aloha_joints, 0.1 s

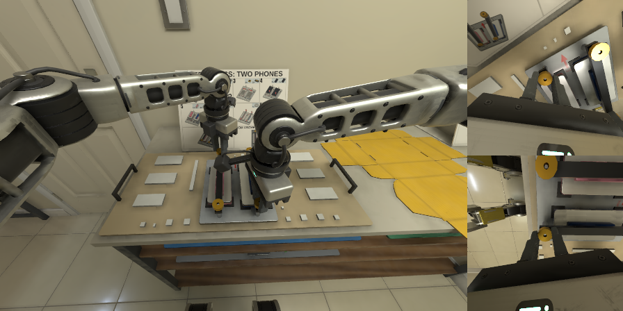R joints 104 30 -102 123 -83 79 166, 327 -72 900, 0 0 -100, 97 25 0, 25. L joints 95 11 -97 67 -83 86 -167, 524 30 902, 0 -1 -100, -67 -74 1, 27. Torso joints 348. Base. Camera 124 -3 1229, 75 -2 -66, -3 -100 0
[1.662, 0.184, -1.696, 1.163, -1.440, 1.504, -2.913, 0.24, 1.808, 0.530, -1.785, 2.148, -1.451, 1.382, 2.902, 0.23, 0.348, 0.000, 0.000, 0.000]

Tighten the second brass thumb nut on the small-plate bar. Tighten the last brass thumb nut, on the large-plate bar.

[1.663, 0.185, -1.694, 1.163, -1.440, 1.505, -2.920, 0.20, 1.810, 0.530, -1.784, 2.148, -1.448, 1.383, 2.909, 0.19, 0.348, 0.000, 0.000, 0.000]
